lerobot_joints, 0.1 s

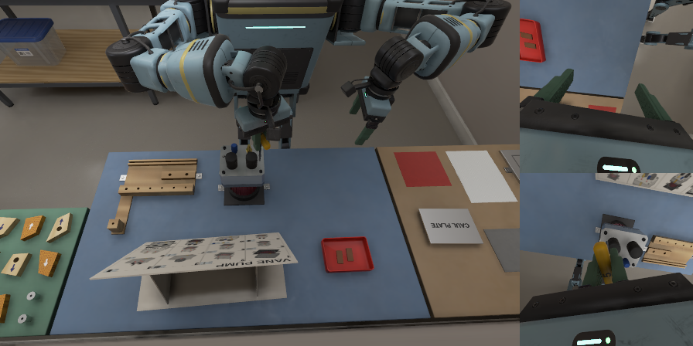R joints 116 19 -82 90 98 -102 -131, 479 -58 1125, 0 -1 -100, 38 -92 1, 15. L joints 129 53 -99 119 -73 87 149, 401 216 1096, -1 -8 -100, -99 11 0, 104. Torso joints 474. Base. Camera 880 -94 1643, -52 5 -85, 6 100 2
{"right_j1.pos": 116.3, "right_j2.pos": 19.2, "right_j3.pos": -81.6, "right_j4.pos": 89.7, "right_j5.pos": 98.1, "right_j6.pos": -101.8, "right_j7.pos": -130.7, "right_grip.pos": 14, "left_j1.pos": 128.6, "left_j2.pos": 53.0, "left_j3.pos": -99.0, "left_j4.pos": 119.3, "left_j5.pos": -72.8, "left_j6.pos": 86.6, "left_j7.pos": 149.2, "left_grip.pos": 95, "t1.pos": 474.0, "forward.pos": 0.0, "left.pos": 0.0, "turn_left.pos": 0.0}

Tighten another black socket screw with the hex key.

{"right_j1.pos": 113.9, "right_j2.pos": 19.6, "right_j3.pos": -82.1, "right_j4.pos": 90.7, "right_j5.pos": 96.1, "right_j6.pos": -100.0, "right_j7.pos": -135.5, "right_grip.pos": 0, "left_j1.pos": 128.6, "left_j2.pos": 53.1, "left_j3.pos": -99.0, "left_j4.pos": 119.4, "left_j5.pos": -72.7, "left_j6.pos": 86.6, "left_j7.pos": 149.2, "left_grip.pos": 95, "t1.pos": 474.0, "forward.pos": 0.1, "left.pos": 0.1, "turn_left.pos": 0.0}
